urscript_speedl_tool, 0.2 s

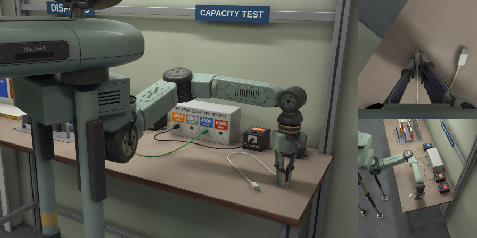R 328 507 1117, 0 100 0, -97 0 -22, 11. Base. Camera 1375, 1 28 96, 100 -2 0

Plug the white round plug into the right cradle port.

speedl(in_tool([0.001, 0.001, -0.044, 0.09, -0.02, -0.22]), a=5)
rq_move(255)
set_base([0.000, 0.000, 0.00])
